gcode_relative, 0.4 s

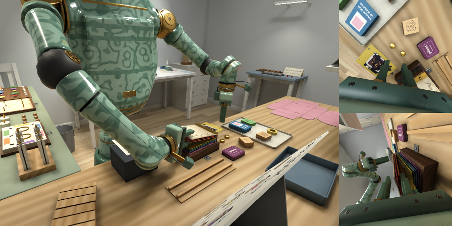R 425 77 893, -22 96 -17, 0 -17 -99, 26. L 401 299 903, 0 1 -100, 59 -81 -1, 33. Base. Camera 834 -365 1212, -71 60 -36, 64 77 3

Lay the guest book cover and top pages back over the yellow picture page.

T1 G91 G1 X4.6 Y-24.5 Z-4.4 A-1.9 B-0.1 C-0.1 S26.0
T2 G91 G1 X9.0 Y26.9 Z-39.2 A-0.1 B-0.6 C38.8 S32.9
